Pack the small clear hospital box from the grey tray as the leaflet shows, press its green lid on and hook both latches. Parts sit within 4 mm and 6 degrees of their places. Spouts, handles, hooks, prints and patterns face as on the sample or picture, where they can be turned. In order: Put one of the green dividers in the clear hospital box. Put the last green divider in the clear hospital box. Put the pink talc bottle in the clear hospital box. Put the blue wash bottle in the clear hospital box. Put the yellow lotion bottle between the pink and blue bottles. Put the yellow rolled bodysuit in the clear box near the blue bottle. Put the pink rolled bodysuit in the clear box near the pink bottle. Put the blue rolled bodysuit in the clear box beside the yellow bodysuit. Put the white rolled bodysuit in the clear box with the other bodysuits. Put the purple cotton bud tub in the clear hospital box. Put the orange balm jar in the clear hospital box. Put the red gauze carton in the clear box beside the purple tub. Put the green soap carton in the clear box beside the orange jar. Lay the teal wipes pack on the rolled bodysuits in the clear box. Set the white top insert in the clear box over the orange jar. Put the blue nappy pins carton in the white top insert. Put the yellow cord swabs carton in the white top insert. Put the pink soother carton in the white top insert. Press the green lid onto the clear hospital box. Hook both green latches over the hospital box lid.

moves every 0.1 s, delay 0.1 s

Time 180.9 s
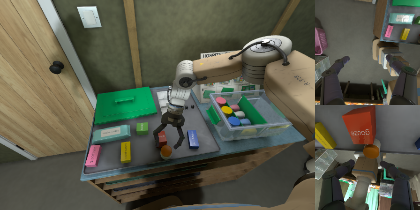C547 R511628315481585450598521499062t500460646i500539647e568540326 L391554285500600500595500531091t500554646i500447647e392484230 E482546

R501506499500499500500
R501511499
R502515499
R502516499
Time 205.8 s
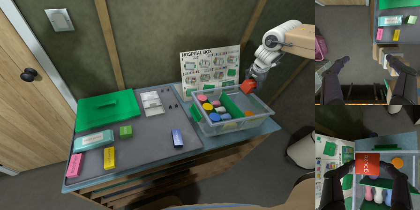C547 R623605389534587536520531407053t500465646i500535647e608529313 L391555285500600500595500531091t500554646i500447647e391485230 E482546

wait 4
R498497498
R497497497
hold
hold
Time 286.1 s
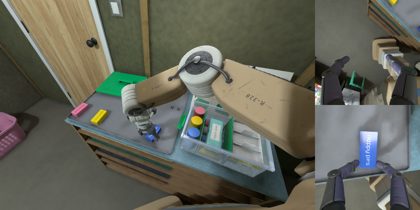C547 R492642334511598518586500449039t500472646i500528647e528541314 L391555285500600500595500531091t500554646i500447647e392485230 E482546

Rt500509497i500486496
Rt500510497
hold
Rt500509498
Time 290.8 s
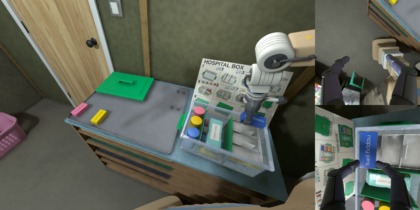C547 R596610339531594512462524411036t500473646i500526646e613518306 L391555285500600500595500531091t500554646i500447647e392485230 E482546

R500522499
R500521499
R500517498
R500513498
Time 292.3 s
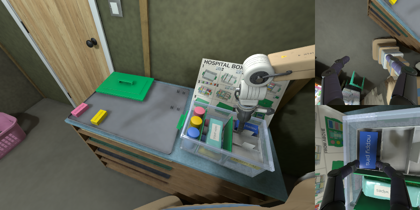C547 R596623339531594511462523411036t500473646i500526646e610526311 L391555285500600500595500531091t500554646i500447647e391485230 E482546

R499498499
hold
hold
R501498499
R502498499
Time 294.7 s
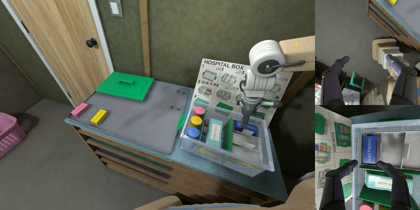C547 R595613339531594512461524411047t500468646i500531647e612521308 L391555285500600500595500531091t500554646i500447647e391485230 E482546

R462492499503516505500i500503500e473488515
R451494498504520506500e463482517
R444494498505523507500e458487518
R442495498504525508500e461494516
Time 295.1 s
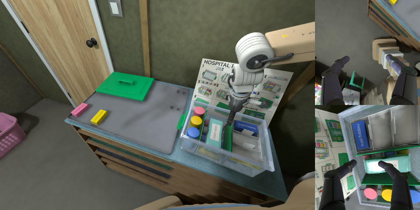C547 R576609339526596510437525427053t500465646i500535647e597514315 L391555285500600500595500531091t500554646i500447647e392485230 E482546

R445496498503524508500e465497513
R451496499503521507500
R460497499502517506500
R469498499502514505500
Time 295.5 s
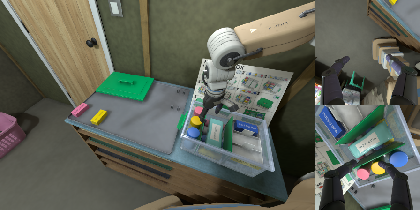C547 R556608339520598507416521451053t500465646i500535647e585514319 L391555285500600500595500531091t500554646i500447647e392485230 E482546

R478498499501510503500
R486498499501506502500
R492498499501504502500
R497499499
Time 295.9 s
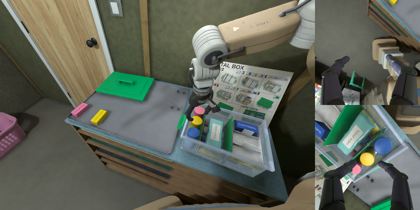C547 R544608339517598506408518466053t500465646i500535647e578514321 L391555285500600500595500531091t500554646i500447647e392485230 E482546

R499499499
hold
hold
hold
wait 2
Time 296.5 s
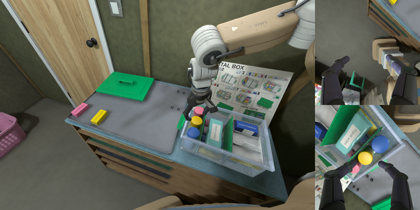C547 R543608339516599506407517467053t500465646i500535646e578514321 L391555285500600500595500531091t500554646i500447647e392485230 E482546

R502499499
hold
hold
hold
B502502501
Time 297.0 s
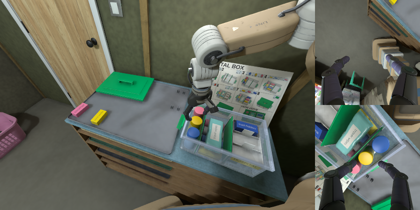C547 R544608339516599506407517467053t500465646i500535647e578515321 L391555285500600500595500531091t500554646i500447647e392485230 E482546

B507508502
B514517504
B522526507
B528534509
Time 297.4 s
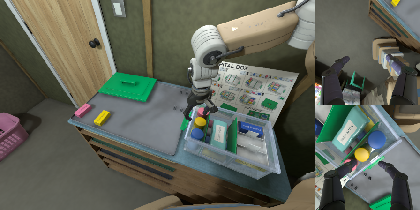C546 R543608339515599506407517467053t500465646i500535647e576515322 L391554286500600500595500531091t500554646i500447647e390485231 E482546

B533540511
B537544512
B539548513
B539548513
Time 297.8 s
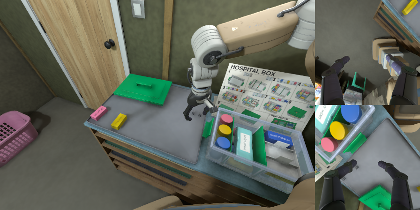C547 R543608339516599506407517467053t500465646i500535646e578515321 L391555286500600500595500531091t500554646i500447647e391485230 E482546

B538546512
B536544512
B533539511
B526531508
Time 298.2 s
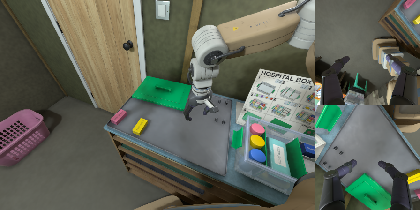C547 R544608338516598506407517467053t500465646i500535647e579514321 L391555285500600500595500531091t500554646i500447647e393485230 E482546

B521525506
B514517504
hold
hold
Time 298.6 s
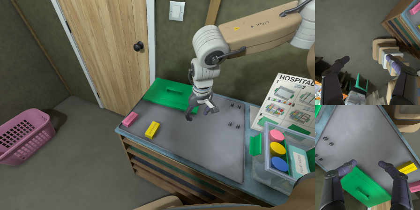C547 R545608338516598506407517467053t500465646i500535646e580514320 L392555285500600500595500531091t500554646i500447647e393484229 E482546

hold
hold
hold
hold
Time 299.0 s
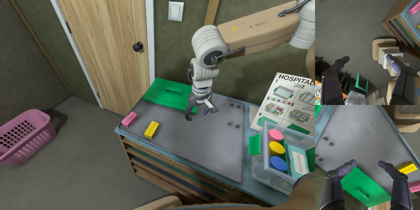C547 R544608339516599506407517467053t500465646i500535647e578515321 L391555285500600500595500531091t500554646i500447647e392485230 E482546

hold
hold
hold
hold
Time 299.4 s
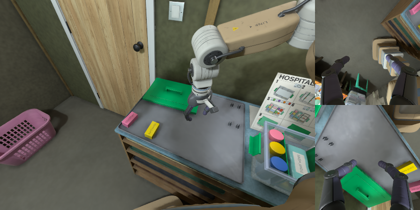C547 R544608339516599506407517467053t500465646i500535646e578515321 L391555285500600500595500531091t500554646i500447647e392485230 E482546

R496501499500502501500
R489504499500505501500e488500502
R479509499501509502500e478501503
R470513499501513503500e473508505
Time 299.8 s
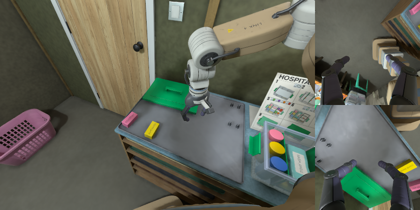C547 R540610339515599506405516472053t500465646i500535647e576515321 L391555285500600500595500531091t500554646i500447647e392485230 E482546

R458519498501518505500e467517506
R449523499501522506500
R445526499501524506500
R445525499501524506500
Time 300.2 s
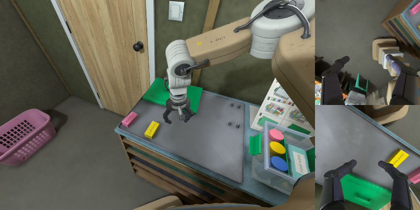C547 R518620338509600502401509505053t500465646i500535647e557524324 L391555285500600500595500531091t500554646i500447647e392485230 E482546

R449524498501522506500
R456520498501519506500
R465516499500516505500
R474512500500512503500
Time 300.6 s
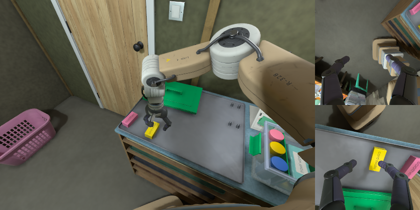C547 R499629338503600501405503532053t500465646i500535647e544533322 L391555285500600500595500531091t500554646i500447647e392485230 E482546

R483508500500508502500
R489505499500505502500
R495502499501503502500
R498500499
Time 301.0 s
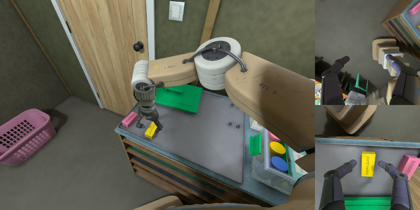C547 R491633338500600500410500543053t500465646i500535646e537539319 L391555285500600500595500531091t500554646i500447647e392485230 E482546

hold
R501499499500500500500
hold
hold
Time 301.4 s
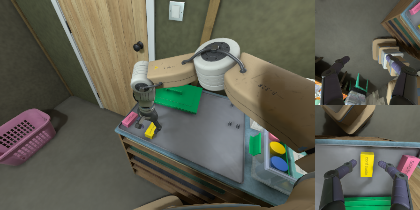C547 R491633338500600500410500543053t500465646i500535646e536539319 L391555285500600500595500531091t500554646i500447647e392485230 E482546

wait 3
R502498499
hold
hold
R502499499
hold
R502501499
R502505498
R502510498
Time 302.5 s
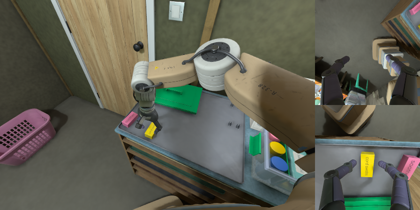C547 R491634338500600500410500543053t500465646i500535647e536540319 L391555285500600500595500531091t500554646i500447647e392485230 E482546

R502514499
R502514499
R502511499
R501506499
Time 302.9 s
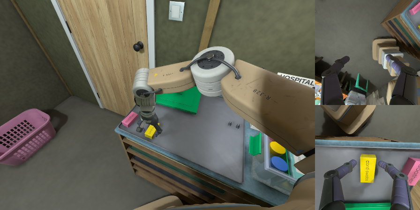C547 R491640338500600500410500543053t500465646i500535647e535544318 L391555285500600500595500531091t500554646i500447647e392485230 E482546

R501503498
hold
R502499499
hold
Rt500505500i500495500
hold
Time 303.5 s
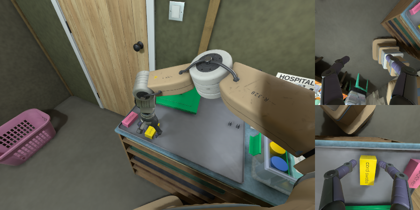C547 R491642338500600500410500543053t500465646i500535647e535545318 L391555285500600500595500531091t500554646i500447647e392485230 E482546

Rt500505500i500495500
Rt500505500i500495500
Rt500505500i500495500
Rt500505500i500495500
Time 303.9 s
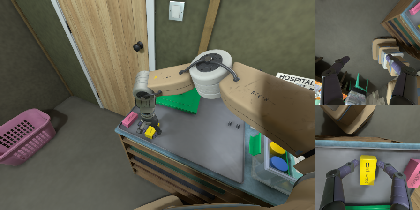C547 R491642338500600500410500543042t500470646i500530647e535545318 L391555285500600500595500531091t500554646i500447647e392485230 E482546

Rt500501500i500498500
Rt500504499i500493498
Rt500507498i500488497
Rt500509497i500486496
Rt500510497
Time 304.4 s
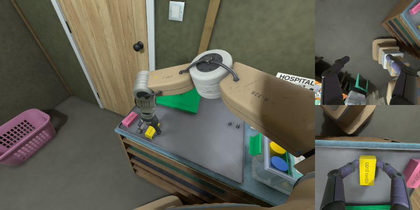C547 R491641338500600500410500543038t500473646i500527646e535545318 L391555285500600500595500531091t500554646i500447647e392485230 E482546

Ri500487497
hold
hold
R502494499
R503488499499501500500
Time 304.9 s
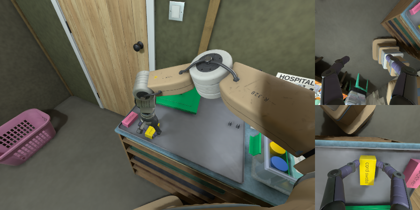C547 R491642338500600500410500543036t500474646i500527646e535545318 L391555285500600500595500531091t500554646i500447647e392485230 E482546

R511483500499502500500
R521479502499503500500
R535476505499505500500
R546476506498507500500e543482514
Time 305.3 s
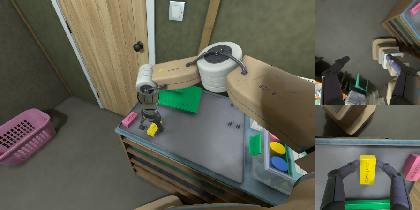C547 R496635338500600500411501546036t500474646i500527646e541541321 L391555285500600500595500531091t500554646i500447647e392485230 E482546

R552477507497508499500e545483510
R556477508497509499500e548484506
R558478507497509499500e549485502
R558477508498509499500e546480497
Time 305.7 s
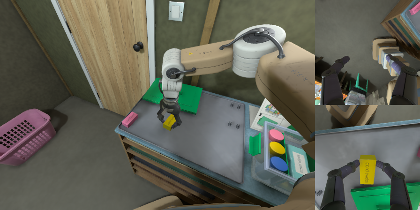C547 R520624342500600496418503557036t500474646i500527646e568531326 L391555285500600500595500531091t500554646i500447647e392485230 E482546

R559477508498509498500e540481494
R557476508497509498500e539482491
R556478508497508498500
R554479508498508498500e531487488
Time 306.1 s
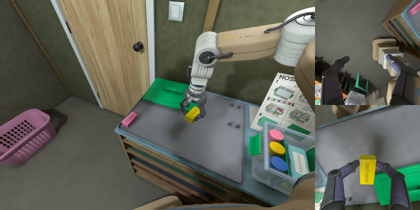C547 R545614347501600493427506568036t500474646i500527646e587523322 L391555285500600500595500531091t500554646i500447647e392485230 E482546

R549480506498508498500e523485488
R543482505498507499500e517488490
R534485504499505499500
R525489503499504498500
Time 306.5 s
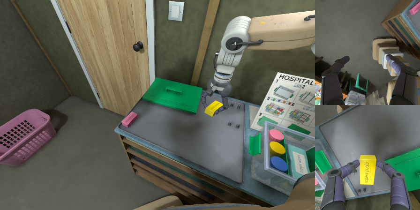C547 R565607350501599490435509575036t500474646i500527646e597518317 L391555285500600500595500531091t500554646i500447647e391485230 E482546

R517492502
R511494501500502499500
R506496500
R503497499
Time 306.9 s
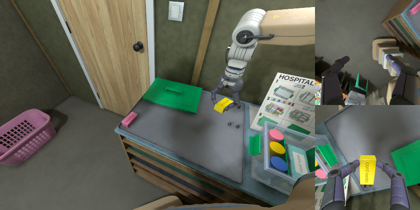C547 R573604351502599489438510578036t500474646i500527646e599518316 L391555285500600500595500531091t500554646i500447647e392485230 E482546

hold
hold
hold
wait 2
R498499498
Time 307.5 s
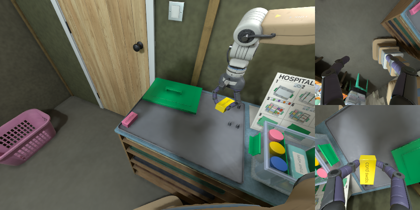C547 R573604351502599489438510578036t500474646i500527646e599518316 L391555285500600500595500531091t500554646i500447647e391485230 E482546

hold
hold
hold
B500500498
B501500490
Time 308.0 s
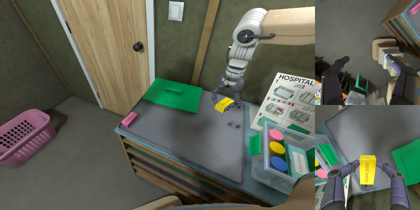C547 R572604351502599489438510578036t500474646i500527646e599518316 L391555285500600500595500531091t500554646i500447647e392485230 E482546

B503501478
B504501467
B505501456
Ri500486496 B506501446
